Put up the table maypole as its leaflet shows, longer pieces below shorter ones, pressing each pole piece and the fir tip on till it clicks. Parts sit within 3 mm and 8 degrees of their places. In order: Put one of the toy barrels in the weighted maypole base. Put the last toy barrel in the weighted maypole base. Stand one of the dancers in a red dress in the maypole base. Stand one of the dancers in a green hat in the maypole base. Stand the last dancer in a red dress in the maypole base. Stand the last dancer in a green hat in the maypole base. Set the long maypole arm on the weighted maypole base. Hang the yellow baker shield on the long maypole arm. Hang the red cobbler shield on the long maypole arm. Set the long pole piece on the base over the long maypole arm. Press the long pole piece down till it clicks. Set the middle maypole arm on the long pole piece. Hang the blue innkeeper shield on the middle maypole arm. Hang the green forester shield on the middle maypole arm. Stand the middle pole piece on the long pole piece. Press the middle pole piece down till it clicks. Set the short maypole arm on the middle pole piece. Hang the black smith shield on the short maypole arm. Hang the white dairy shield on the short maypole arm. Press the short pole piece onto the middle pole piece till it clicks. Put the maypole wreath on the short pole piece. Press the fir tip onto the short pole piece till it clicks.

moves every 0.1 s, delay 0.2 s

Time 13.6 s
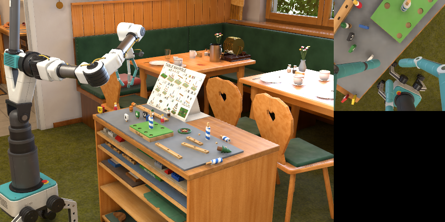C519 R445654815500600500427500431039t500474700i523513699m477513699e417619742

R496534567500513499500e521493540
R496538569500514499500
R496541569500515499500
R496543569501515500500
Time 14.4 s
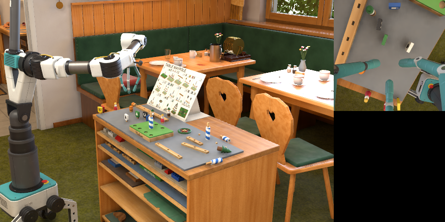C519 R443677857500600499410499456039t500474700i523513699m477513699e430619773

R496548551501513499500e506514546
R497542537501510499500
R498534523501507499500
R499521511
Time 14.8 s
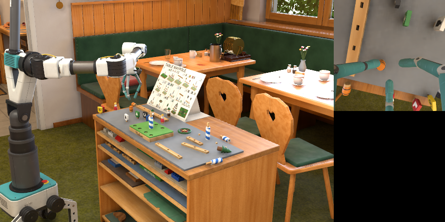C519 R442694876500600499405500470039t500474700i523513699m477513699e433623789

R498510504501502500500
hold
hold
hold
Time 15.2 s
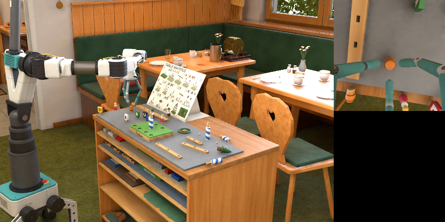C519 R442701880500600499403500474039t500474700i523513699m477513699e433625792

hold
hold
R499498500
R500498500
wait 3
R499507499
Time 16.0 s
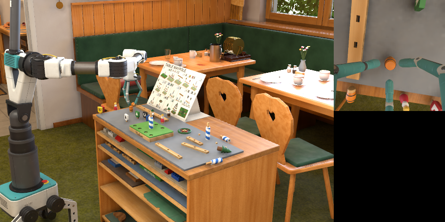C519 R443701880500600500403500474039t500474700i523513699m477513699e433625792

R499516498
R499522497
R499520498
R499513499
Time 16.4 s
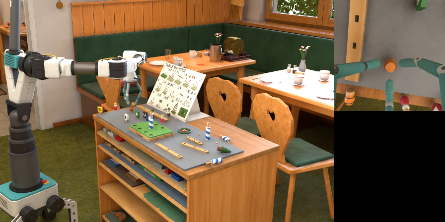C519 R443705880500600500403500474039t500474700i523513699m477513699e433627791

hold
hold
hold
R498499500
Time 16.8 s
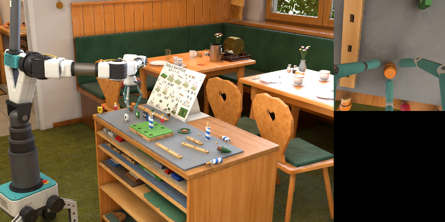C519 R443709880500600500403500474039t500474700i523513699m477513699e433628791

hold
Rt500505500i496498500m504498500
hold
Rt500505500i496498500m504498500
Rt500505500i496497500m504497500
Rt500505500i496497500m504497500
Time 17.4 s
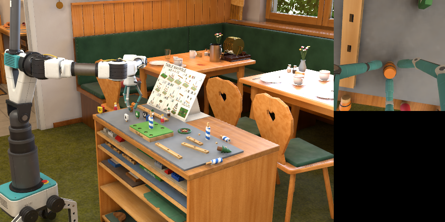C519 R443709880500600500403500474030t500479700i519511699m481511699e433628791

Rt500505500i496498500m504498500
Rt500505500i496498500m504498500
Rt500503499i496498499m503498499
Rt500507497i491494496m509494496
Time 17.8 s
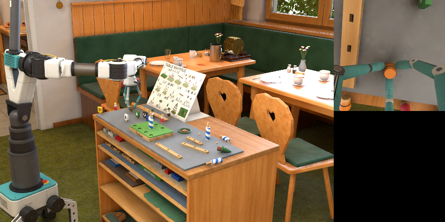C519 R443709880500600500403500474022t500484700i516509700m484509700e433628791

Rt500511496i485491494m515491494
Rt500512496i484491494m516491494
Ri485491494
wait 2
R499490500
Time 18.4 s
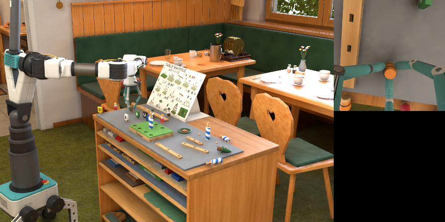C519 R443709880500600500403500474020t500485699i515509699m485508699e433628791

R499480497
R501470486
R502465470
R505466453
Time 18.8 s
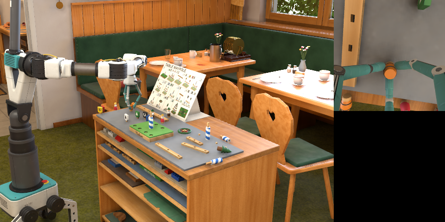C519 R443705879500600500403500474020t500485699i515508699m485508699e433627790

R507471439
R508478431
R509484428
R509488426
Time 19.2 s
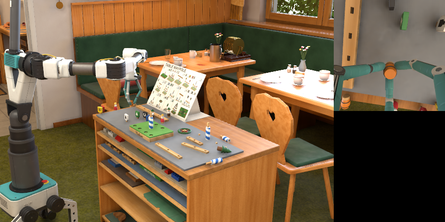C519 R445695864501600500403501474020t500485699i515508699m485508699e430624773

R509491426
R508494425
R508496425
R509499425
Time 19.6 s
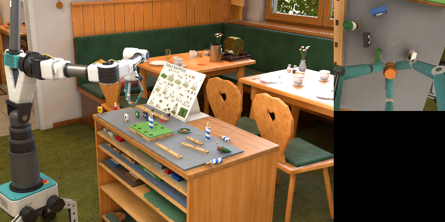C519 R449692840500600501403500474020t500485699i515508699m485508699e423624751

R509503426
R508508431
R507512439
R505516456
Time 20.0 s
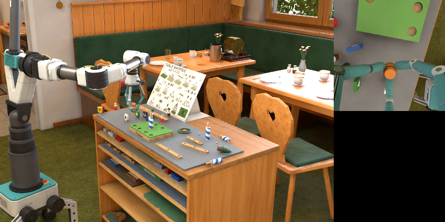C519 R452692815500600500403500474020t500485699i515508699m485508699e411625733

R503518472
R501514487
hold
hold
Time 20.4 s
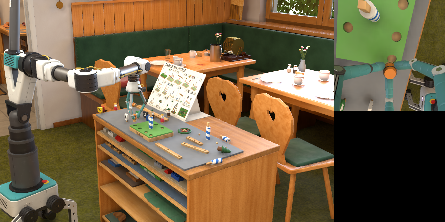C519 R454698801500600500403500474020t500485699i515508699m485508699e404625726

hold
hold
R498500500
R499502500
R499504500
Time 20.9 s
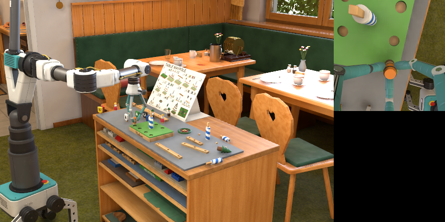C519 R454699800500600500403500474020t500485699i515508699m485508699e404625726

R500504500
R499504500
R499504500
R499504500
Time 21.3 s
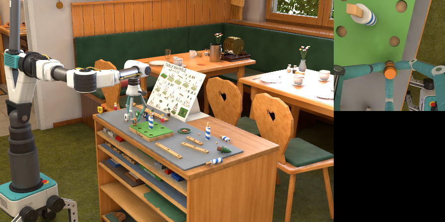C519 R454701800500600500403500474020t500485699i515508699m485508699e404625726

R499505500
R499504500
hold
R498500500
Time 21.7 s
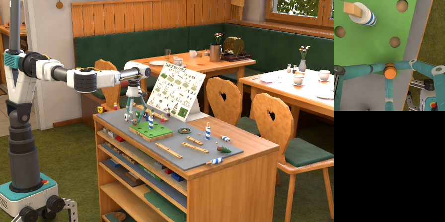C519 R454703800500600500403500474020t500485699i515508699m485508699e404625726

hold
hold
Rt500506498i491495497m509496497
Rt500501500i499500500m501500500
Rt500499500i501500500m499500500
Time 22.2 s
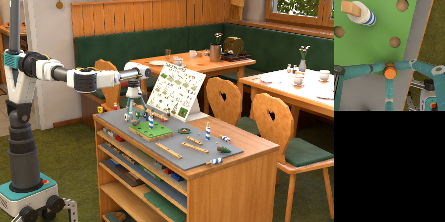C519 R454703800500600500403500474021t500484699i515509699m485509699e404625726

Rt500499500i501501500m499501500
Rt500498500i502501500m498501500
Rt500498500i502501500m498501500
Rt500492500i505503500m495503500
hold
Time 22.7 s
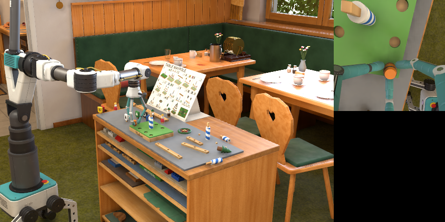C519 R454703800500600500403500474026t500482699i518510699m483510699e404625726

hold
hold
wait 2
R499493500
R499483500
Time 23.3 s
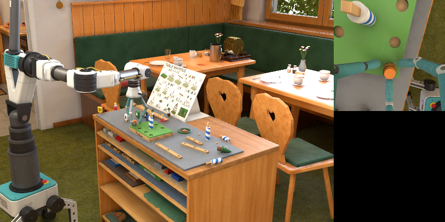C519 R454703800500600500403500474037t500475699i522512699m478512699e404625726

R499468500
R498450500
R498436501
R498428501
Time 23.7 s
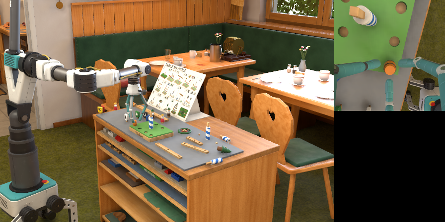C519 R454695800500600500403500474037t500475699i522512699m478513699e404624726

R498432500
R498444500
R498460500
R498477500
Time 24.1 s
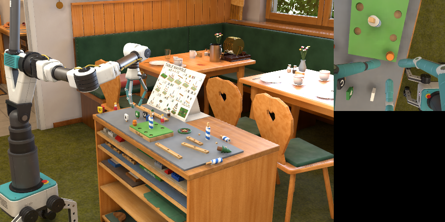C519 R454674800500600500403500474037t500475699i522512699m478513699e406623728

hold
hold
hold
hold
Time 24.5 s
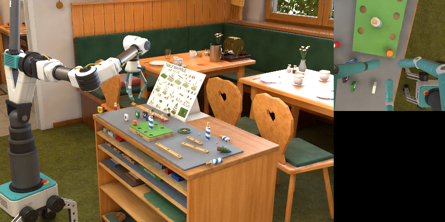C519 R454668800500600500403500474037t500475699i522512699m478513699e407623729

hold
R499497500500498500500
R499495500500494500500
R499493501500490500500
R499490501500486500500
R499488501500482500500
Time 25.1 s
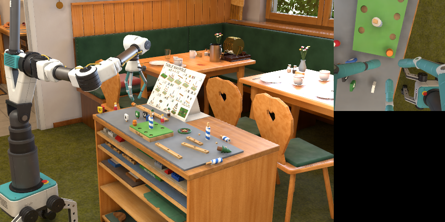C519 R454668800500600500405500469037t500475699i522512699m478513699e408623730

R499486500500479500500
R499484500500477500500
R499484500500478500500
R498484500500479500500
